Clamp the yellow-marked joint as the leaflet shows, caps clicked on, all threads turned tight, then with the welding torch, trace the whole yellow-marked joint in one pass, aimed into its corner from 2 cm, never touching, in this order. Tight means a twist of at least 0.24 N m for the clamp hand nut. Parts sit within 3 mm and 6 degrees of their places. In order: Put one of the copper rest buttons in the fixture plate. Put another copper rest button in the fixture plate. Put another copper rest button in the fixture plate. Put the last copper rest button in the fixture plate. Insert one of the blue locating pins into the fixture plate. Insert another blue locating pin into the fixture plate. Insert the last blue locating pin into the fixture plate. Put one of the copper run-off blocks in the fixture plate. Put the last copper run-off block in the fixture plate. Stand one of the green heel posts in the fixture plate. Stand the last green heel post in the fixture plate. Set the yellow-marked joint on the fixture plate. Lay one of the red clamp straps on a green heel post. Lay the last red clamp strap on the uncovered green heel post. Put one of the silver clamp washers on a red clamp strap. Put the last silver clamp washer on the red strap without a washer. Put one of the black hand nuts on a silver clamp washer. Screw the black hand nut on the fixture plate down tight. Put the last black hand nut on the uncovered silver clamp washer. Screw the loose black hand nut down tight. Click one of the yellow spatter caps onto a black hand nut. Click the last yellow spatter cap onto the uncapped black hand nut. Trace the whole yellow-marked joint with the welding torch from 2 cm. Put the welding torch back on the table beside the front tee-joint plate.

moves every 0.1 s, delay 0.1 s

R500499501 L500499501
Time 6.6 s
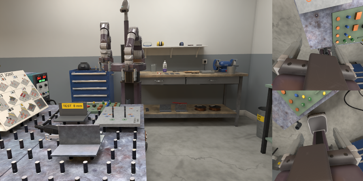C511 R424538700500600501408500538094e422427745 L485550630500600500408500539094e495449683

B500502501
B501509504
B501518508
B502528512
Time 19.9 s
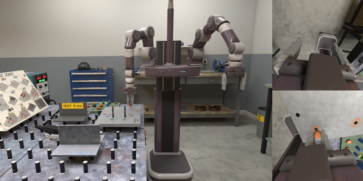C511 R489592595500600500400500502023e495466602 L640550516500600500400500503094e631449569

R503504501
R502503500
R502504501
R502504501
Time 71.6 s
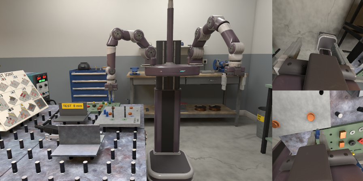C511 R453586604500600501400500503015e466460609 L640550516500600500400500503094e631449570

R536499453499500500500
R537500453
R537500454
R537500454
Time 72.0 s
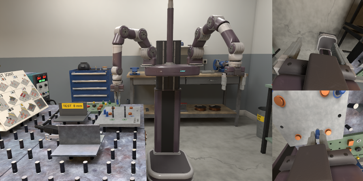C511 R467586585500600501400500503015e477459593 L640550516500600500400501503094e631449570

R537500453499500499500
R537502453
R535504455
R532506458
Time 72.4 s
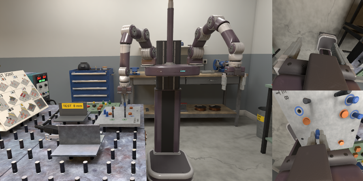C511 R482586565500600501400500503015e491461579 L640550516500600500400500503094e631449570

R525507467
R518506478
R509503489
hold
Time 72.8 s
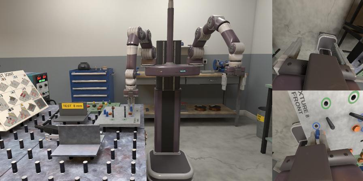C511 R492589551500600501400500503015e500465571 L640550516500600500400500503094e631449570

hold
hold
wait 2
R500500500
R499502501
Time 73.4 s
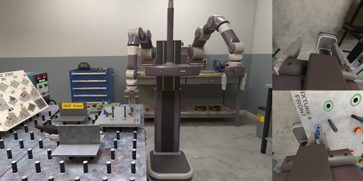C511 R493589550500600500400500503015e501465570 L640550516500600500400500503094e631449570

R499504501
R499505502
R499505501
R499504501
